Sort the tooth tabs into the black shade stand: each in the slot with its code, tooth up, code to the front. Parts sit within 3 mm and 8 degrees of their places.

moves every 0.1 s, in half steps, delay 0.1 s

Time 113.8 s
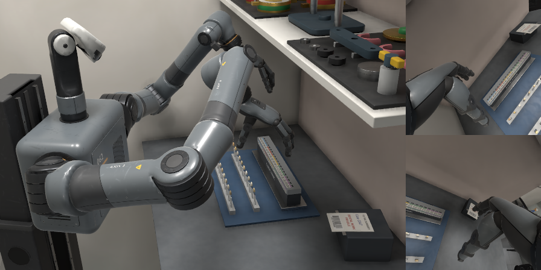C526 R533638513499600500598501482096t517487622i529606624m506607625r482607621e487611434 L533634605500600500402500517096t517513622i529394623m506393625r482393621e452651632

hold
B495500494
B483500480
R496498499 L496498499 B468501461
L489494496 B456502446
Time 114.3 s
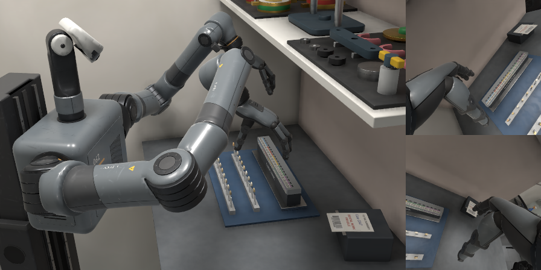C526 R529639510498600500598501479096t517487622i529606623m506607625r482607621e482611433 L533634602499600500402499521096t517513622i529394623m506393625r482393621e452651631

R487494495 L489492494 B450503439
B451503442
B459502453
B472501471
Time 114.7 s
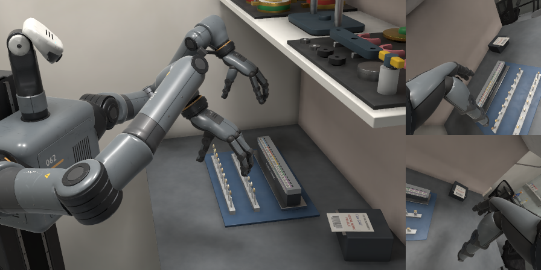C526 R507638494500600500593500463096t517487622i529606623m506607625r482607621e447611425 L525633584500600500407500536096t517513622i529394623m506393625r482393621e452651626

R511504504 L509506504 B488500488
R509502502 L507504503
hold
hold
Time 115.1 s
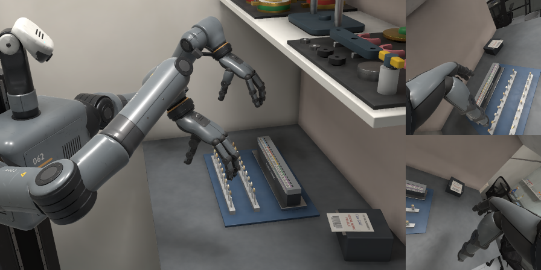C526 R500638491499600500591501458096t517487622i529606623m506607625r482607621e435611425 L523634580500600500409500541096t517513622i529394623m506393625r482393621e451651625

hold
hold
hold
hold
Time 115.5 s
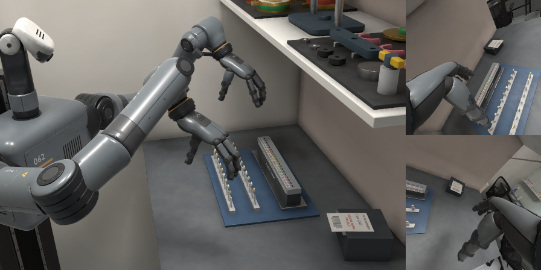C526 R499638491499600500591501458096t517487622i529606623m506607625r482607621e436611425 L522633580500600500409500541096t517513622i529394623m506393625r482393621e451651625

hold
R500498500
R498492500
R498488500e500488500 Le496498499
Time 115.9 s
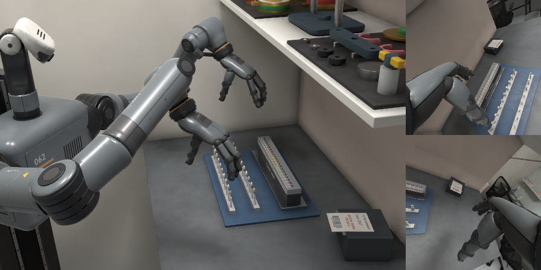C526 R500638491499600500591501458096t517487622i529606623m506607625r482607621e436611425 L523634580500600500409500541096t517513622i529394623m506393625r482393621e451651625

R500486500e500484498
R500484500e500482498 L500502500e490494500
R500480498e500480500 Le490494500
R500474500e500474500 Le490492500
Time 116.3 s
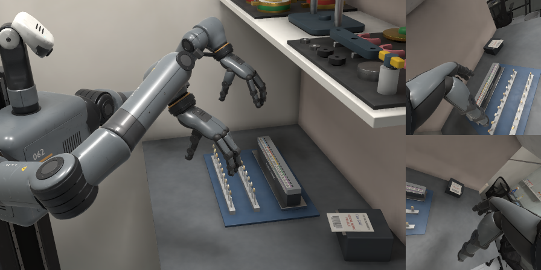C526 R500634491499600500591501458096t517487622i529606623m506607625r482607621e436608425 L523634580500600500409500541096t517513622i529394623m506393625r482393621e450650625

R500470500e500470500 Le487492498
R498468500e500468500 Le485490499
R498466500e500466500 Le484488499
R500464500e500464500 Le482486500
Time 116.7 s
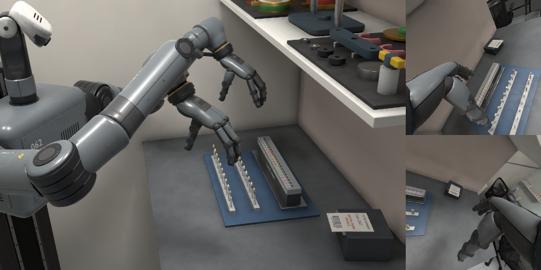C526 R500628491499600500591501458096t517487622i529606623m506607625r482607621e436601425 L523634580500600500409500541096t517513622i529394623m506393625r482393621e447648625

R500460500e500462500 Le479484498
R500460500e500458500 Le479482498
R500458500e500458500 Le479482498
R500456500e500458500 Le479482498
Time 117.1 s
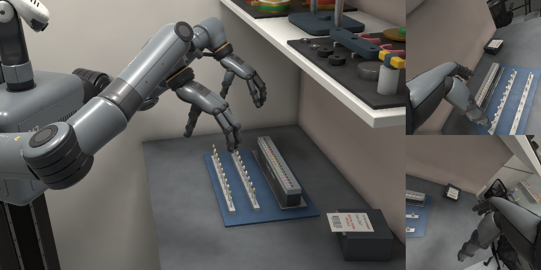C526 R500619491499600500591501458096t517487622i529606623m506607625r482607621e436593425 L523634580500600500409500541096t517513622i529394623m506393625r482393621e443644625

R498454500e500458500 Le479480498
R498456500e500458500 Le479480498
R500454500e500458500 Le479478498
R500458500e500460500 Le479478498
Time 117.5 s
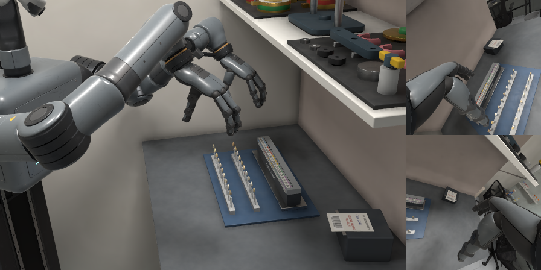C526 R500609491499600500591501458096t517487622i529606623m506607625r482607621e436584425 L523634580500600500409500541096t517513622i529394623m506393625r482393621e439640624

R500460500e500460500 Le479478496
R500460500e500460500 Le479474496
R500460498e500458498 Le479472496
R500462498e500460498 Le479472496
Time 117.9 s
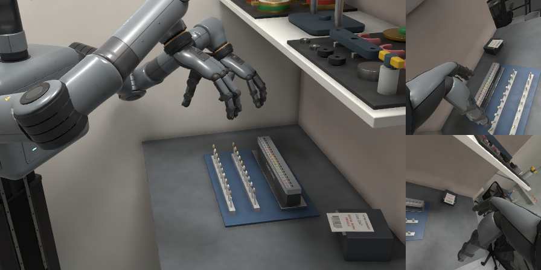C526 R500600491499600500591501458096t517487622i529606623m506607625r482607621e436575425 L523634580499600500409499541096t517513622i529394623m506393625r482393621e434635624

R500462500e500460500 Le479472496
R498464500e500462500 Le481472496
R498466500e500464498 Le483472495
R500472500e500470500 L500498500e485476497
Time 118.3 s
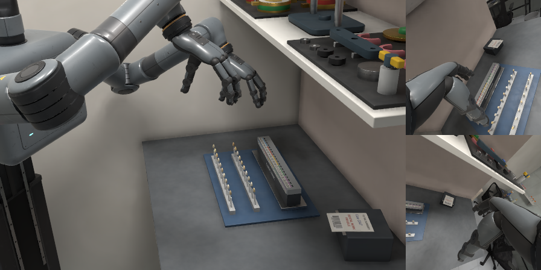C526 R500592491499600500591501458096t517487622i529606623m506607625r482607621e436566425 L523634580499600500409499541096t517513622i529394623m506393625r482393621e430629623

R500474500e500474500 Le489480498
R500478500e500478500 Le491484498
R500480500e500480500 Le493486497
R500484500e500484500
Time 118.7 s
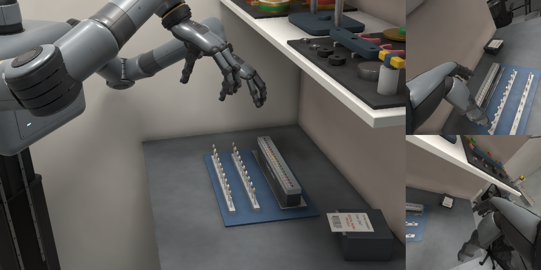C526 R500587491499600500591501458096t517487622i529606623m506607625r482607621e436560425 L523634580500600500409499541096t517513622i529394623m506393625r482393621e427624622

R500488500e500488500
R500492500
hold
hold
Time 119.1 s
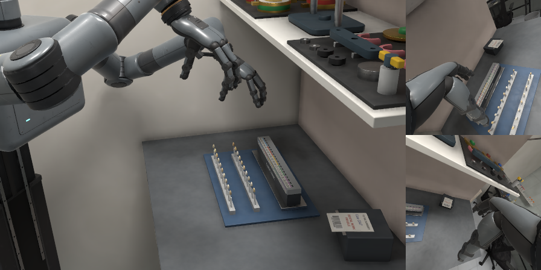C526 R500585491499600500591501458096t517487622i529606623m506607625r482607621e436557425 L523634580500600500409499541096t517513622i529394623m506393625r482393621e426622622

hold
Lt507494502m500508500r500505500
Lt506487502i499505501m500515501r501514503
Lt503474504i499514504m500514501r501514503
Lt500471502i499514503m500514500r501514502
Lt501473499i499514502m500514499r501513500
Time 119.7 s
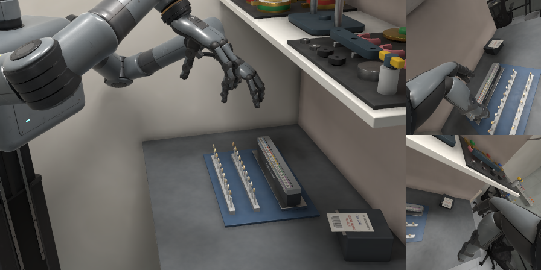C526 R500584491499600500591501458096t517487622i529606623m506607625r482607621e436557425 L523634580500600500409499541079t522499625i528400625m506406625r483405623e426622622

Lt501482498i499515501m500512499r501510500
Li499515500m500509499r501507499
Li499514499m500505500r500505498
Li499511499r500504498
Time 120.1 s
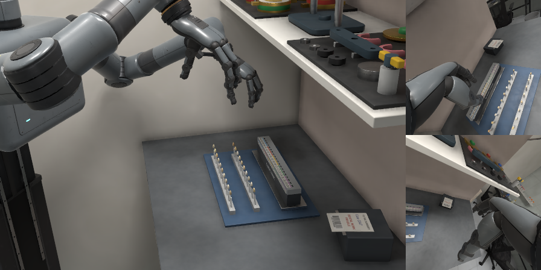C526 R500584491499600500591501458096t517487622i529606623m506607625r482607621e436557425 L523634580500600500409499541034t523472624i526420628m506422624r484418624e426622622

Li499509498r500504498
Li499507498
hold
L500502500500498500500i500502499
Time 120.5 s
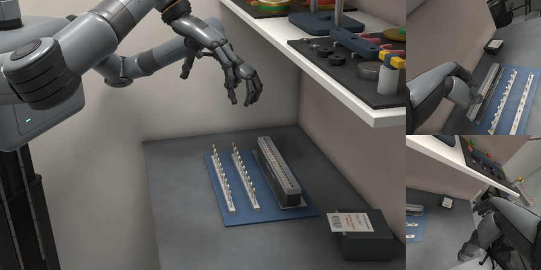C526 R500584491499600500591501458096t517487622i529606623m506607625r482607621e436557425 L523634580500600500409499541025t523470624i525434625m506424625r485424621e426622622

L493514507500492498500
L483530518499484496500
L469552531499476496500
L459568541499472496500
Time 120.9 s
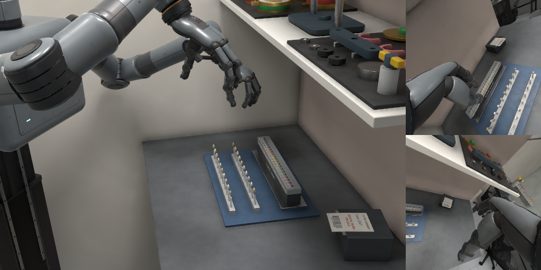C526 R500584491499600500591501458096t517487622i529606623m506607625r482607621e436557425 L521637582501600500406501535024t523470624i525436624m506424625r485424621e422624621

L456578545499470494500
L456582545499468494500
L456582545501468494500
L456582545501468494500
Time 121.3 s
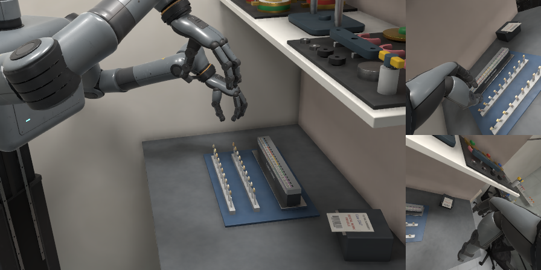C526 R500584491499600500591501458096t517487622i529606623m506607625r482607621e436557425 L512653592505600500401505513024t523470624i525436624m506424625r485424621e402629615

R500500498 L458580543499470494500
L462576542499472496500
L468560535499474496500
L478540523501480496500
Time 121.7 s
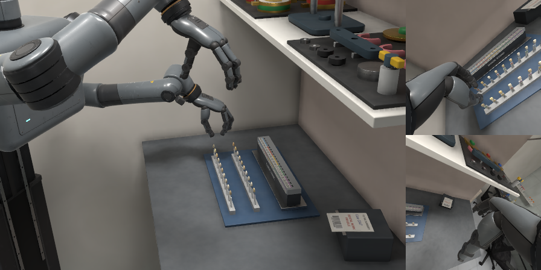C526 R500584491499600500591501458096t517487622i529606623m506607625r482607621e436557425 L503671602509600501401509490024t523470624i525436624m506424625r485424621e386633604

L490520510502488498500
hold
hold
R500500500
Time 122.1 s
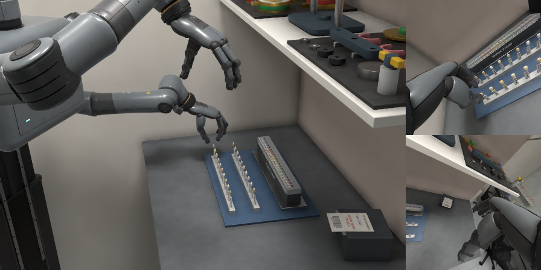C526 R500584491499600500591501458096t517487622i529606623m506607625r482607621e436557425 L500676605511599502403511480024t523470624i525436624m506424625r485424621e382635598

hold
hold
hold
R500500500 L500512502
L502526502
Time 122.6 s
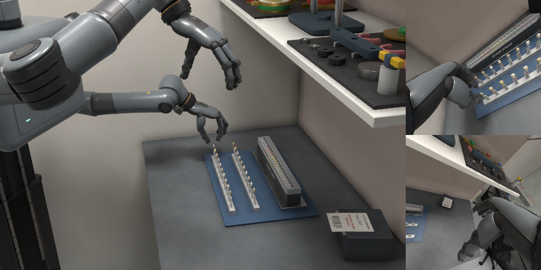C526 R500584491499600500591501458096t517487622i529606623m506607625r482607621e436557425 L500676605511599502403511480024t523470624i525436624m506424625r485424621e382635598

L502538502
L502544500
L500542500
L500532500
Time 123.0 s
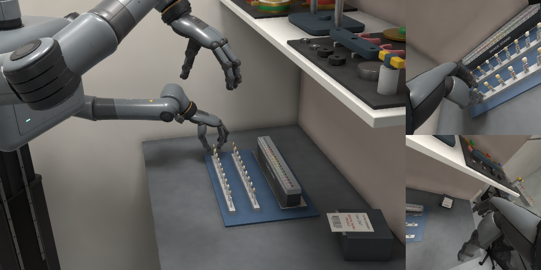C526 R500584491499600500591501458096t517487622i529606623m506607625r482607621e436557425 L501685605511599502403511480024t523470624i525436624m506424625r485424621e383636596

L500516500
hold
L500500500
hold
Lt500493500i499506500
Lt501486498i499508499
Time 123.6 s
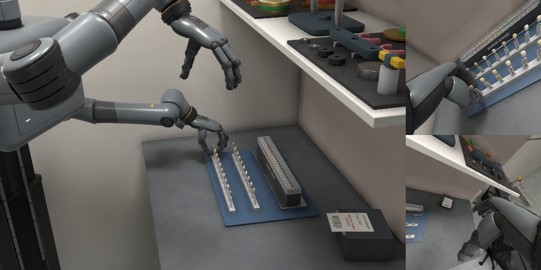C526 R500584491499600500591501458096t517487622i529606623m506607625r482607621e436557425 L501688605511599502403511480024t523470624i525436624m506424625r485424621e383637594

Li499508499
Li499509498
Lt500496499i499509497
Lt501494498i499511496
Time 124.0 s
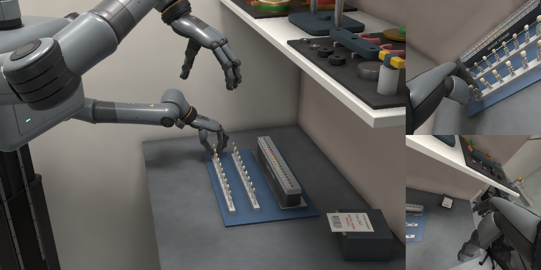C526 R500584491499600500591501458096t517487622i529606623m506607625r482607621e436557425 L501688605511599502403511480009t524460623i524444624m506424625r485424621e383637594

Lt501491496i499512495
Lt502487495i499512495
Lt502485494i499513494
Lt502483493
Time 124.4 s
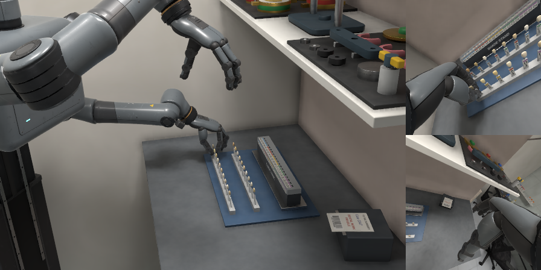C526 R500584491499600500591501458096t517487622i529606623m506607625r482607621e436557425 L501688605511599502403511480008t524460623i524446623m506424625r485424621e383637594

hold
hold
L500480500
L500458500
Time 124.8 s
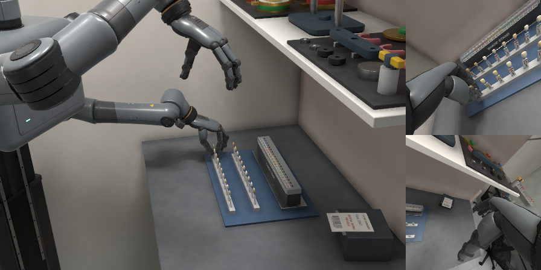C526 R500584491499600500591501458096t517487622i529606623m506607625r482607621e436557425 L501688605510599502403511480008t524459623i524446623m506424625r485424621e383637594

L498432500
L500416498
L513412483
L532422465
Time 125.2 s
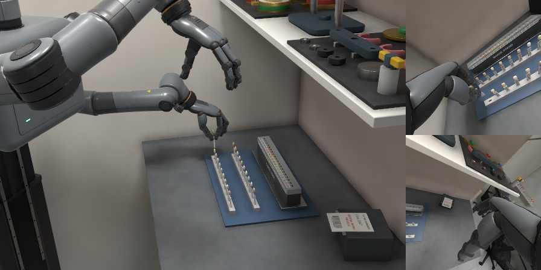C526 R500584491499600500591501458096t517487622i529606623m506607625r482607621e436557425 L501672605511599502403511480008t524459623i524446624m506424625r485424621e383635598

L550452443500502502500e566520513
L563480428e578528501
L566496424e583532485
L566500422e584530479
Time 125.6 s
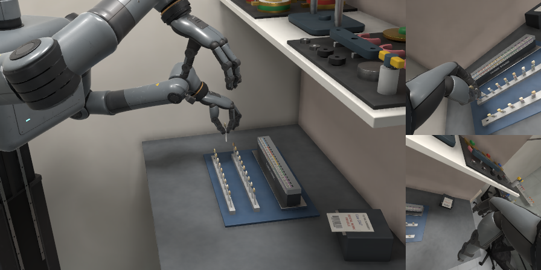C526 R500584491499600500591501458096t517487622i529606623m506607625r482607621e436557425 L512664592510599502402510481008t524459623i524446624m506424625r485424621e396639600

L566500424
L566498424
L566498424
L567498425
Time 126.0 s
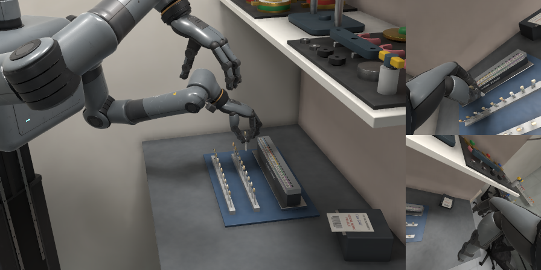C526 R500584491499600500591501458096t517487622i529606623m506607625r482607621e436557425 L527664575510599502402510481008t524459623i524446624m506424625r485424621e414645595

L573500435
L575500448
L568500472
L558502495498500498500
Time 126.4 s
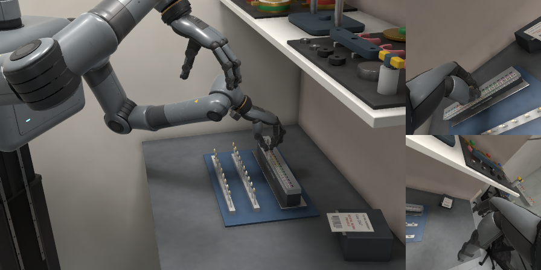C526 R500584491499600500591501458096t517487622i529606623m506607625r482607621e436557425 L543664561510600502402510481008t524459623i524446624m506424625r485424621e432646586

L544514505
L530524506
L515524503
L504518501
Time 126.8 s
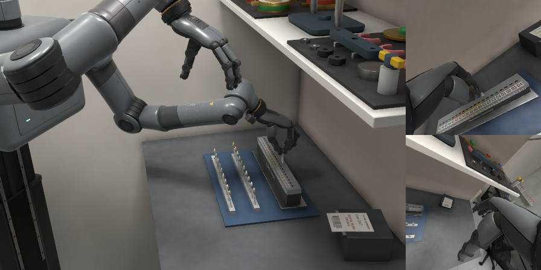C526 R500584491499600500591501458096t517487622i529606623m506607625r482607621e436557425 L551668562510600501402510481008t524459623i524446624m506424625r485424621e440645584

L500510500
hold
L500500498
hold
hold
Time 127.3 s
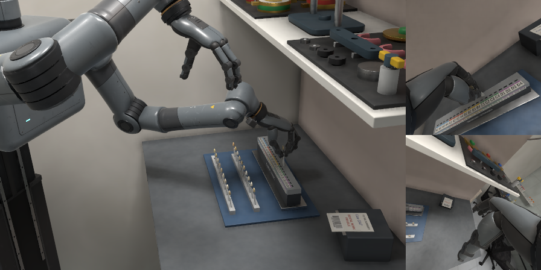C526 R500584491499600500591501458096t517487622i529606623m506607625r482607621e436557425 L552669562510599501402510481008t524459623i524446624m506424625r485424621e440645583

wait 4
L498498502
hold
hold
hold
L498502500
L496506501
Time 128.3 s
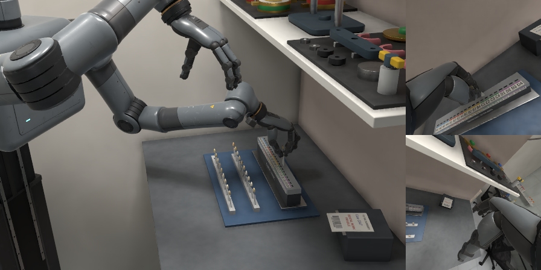C526 R500584491499600500591501458096t517487622i529606623m506607625r482607621e436557425 L552669562510599501402510481008t524459623i524446624m506424625r485424621e440645583

L496510501
L496512501
L498512500
L500512500
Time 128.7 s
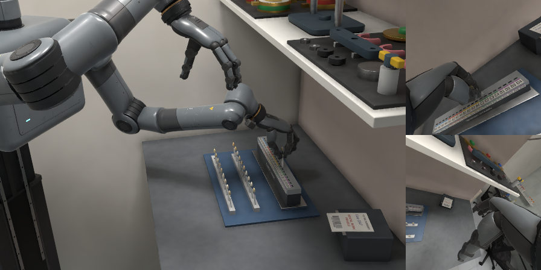C526 R500584491499600500591501458096t517487622i529606623m506607625r482607621e436557425 L551671562510599501402510481008t524459623i524446624m506424625r485424621e439645584

L500510500
L500510500500500502500e501498506
L500512500
L500512500
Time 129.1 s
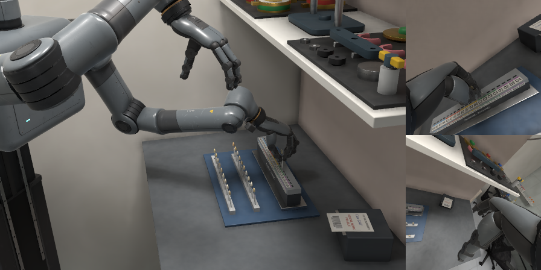C526 R500584491499600500591501458096t517487622i529606623m506607625r482607621e436557425 L551673562510599501402510481008t524459623i524446624m506424625r485424621e438645584

L500510500
L500508500
hold
hold
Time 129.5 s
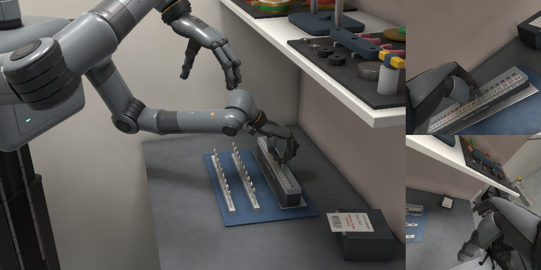C526 R500584491499600500591501458096t517487622i529606623m506607625r482607621e436557425 L551676562509600502402509481008t524459623i524445624m506424625r485424621e438645584

hold
Lt500516501i501494500
Lt501515500
Lt502515500i501494500
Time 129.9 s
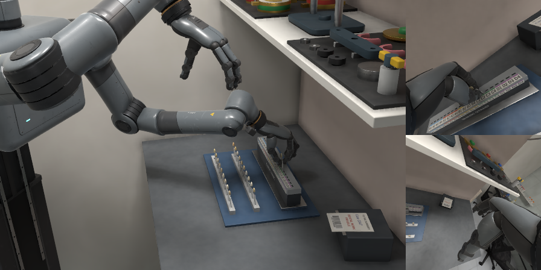C526 R500584491499600500591501458096t517487622i529606623m506607625r482607621e436557425 L551676562509600502402509481014t524465623i524444623m506424625r485424621e438645584

Lt500508500i501493500
Lt499500501i500495501
Lt498496501i500497501
hold
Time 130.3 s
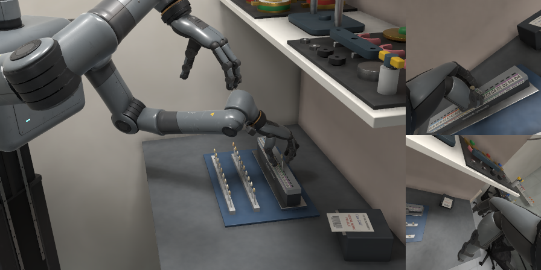C526 R500584491499600500591501458096t517487622i529606623m506607625r482607621e436557425 L551676562509600502402509481028t524474623i525436624m506424625r485424621e438645584

hold
hold
L500482498t500499500
L498462500
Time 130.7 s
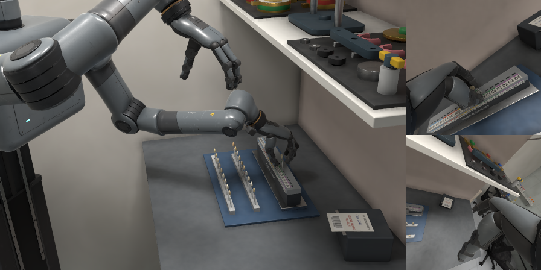C526 R500584491499600500591501458096t517487622i529606623m506607625r482607621e436557425 L551676562509600502402509481025t523471624i525435624m506424625r485424621e438645584

L487442509
L473436520
L448460537
L429492551
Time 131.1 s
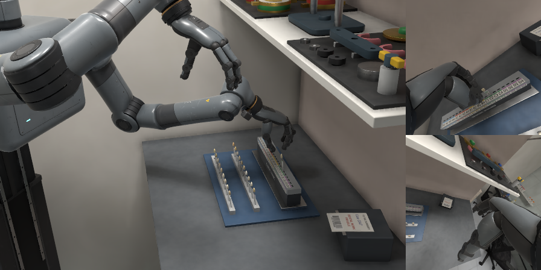C526 R500585491499600500591501458096t517487622i529606623m506607625r482607621e436557425 L547664565510600502402510481024t523470624i525435624m506424625r485424621e438645586

L420514557
L420522557
L421526555e408492531
L421530555e405486527
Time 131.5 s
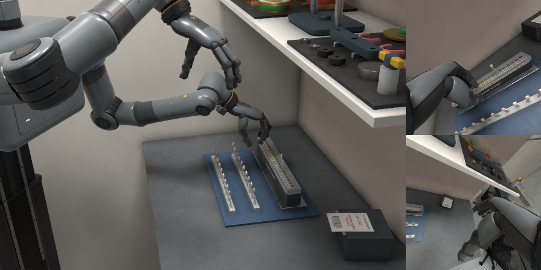C526 R500584491499600500591501458096t517487622i529606623m506607625r482607621e436557425 L530667577510600502402510481024t523470624i525435624m506424625r485424621e420646593

R500500498 L423530554e406482521
L423528552e409478514
L423528552e410472510
L428526549
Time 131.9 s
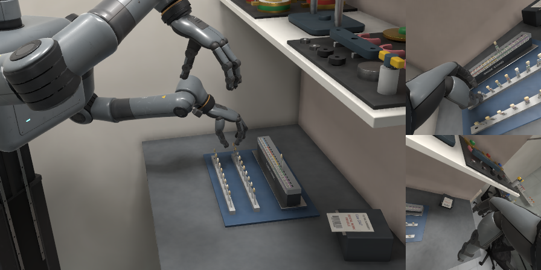C526 R500584491499600500591501458096t517487622i529606623m506607625r482607621e436557425 L513673589510600502402510481024t523470624i525435624m506424625r485424621e399642598

L443522540
L463514528
L482506512
hold
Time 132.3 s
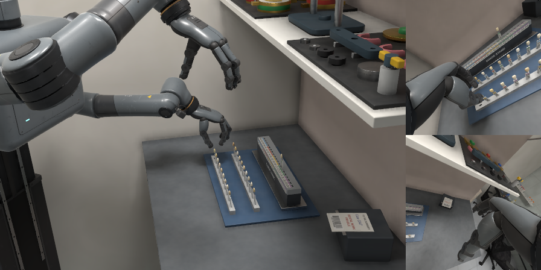C526 R500584491499600500591501458096t517487622i529606623m506607625r482607621e436557425 L502677597510600502402510481024t523470624i525435624m506424625r485424621e385636599

hold
hold
L500512500
L500526502
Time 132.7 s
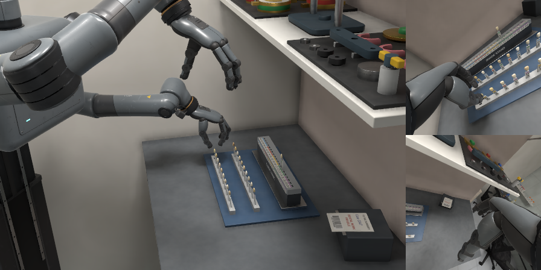C526 R500584491499600500591501458096t517487622i529606623m506607625r482607621e436557425 L502677597509600502402510481024t523470624i525435624m506424625r485424621e384636598

R500500502 L500538502
L500542500
L500538498
L500530498
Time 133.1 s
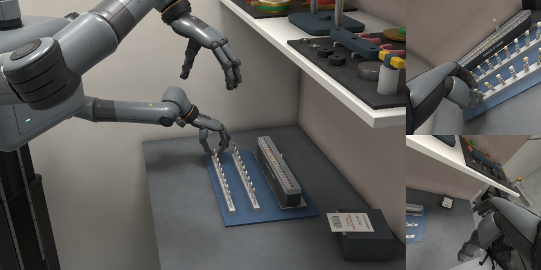C526 R500584491499600500591501458096t517487622i529606623m506607625r482607621e436557425 L502685597509600502402509481024t523470624i525435624m506424625r485424621e384637596

L500516500
hold
hold
Lt500493500i499506500
Lt501487498i499507500
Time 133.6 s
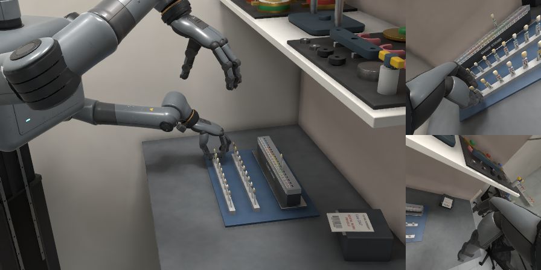C526 R500584491499600500591501458096t517487622i529606623m506607625r482607621e436557425 L502688597509600502402509481023t523470624i525436624m506424625r485424621e385637595

Lt501488498i499508499
Li499509498
Lt500496499i499509497
Lt500495499i499510497
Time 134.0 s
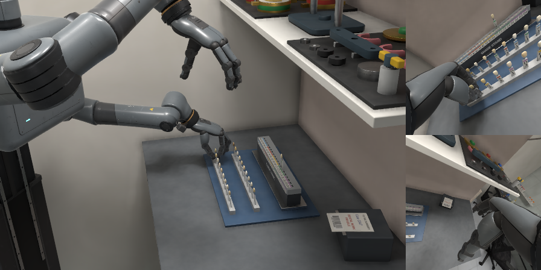C526 R500584491499600500591501458096t517487622i529606623m506607625r482607621e436557425 L502688597509600502402509481009t524459623i524444624m506424625r485424621e385637595

Lt500491498i499511496
Lt501487496i499512495
Lt501484494i499513494
hold
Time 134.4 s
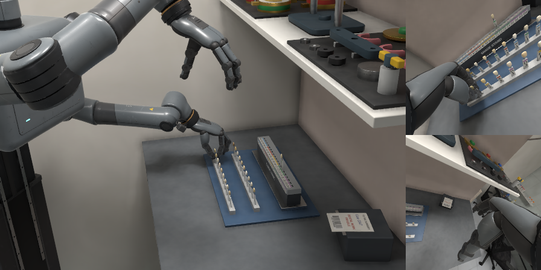C526 R500584491499600500591501458096t517487622i529606623m506607625r482607621e436557425 L502688597509600502402509481008t523459623i524445624m506424625r485424621e385637595

hold
hold
L500480500
L500456500
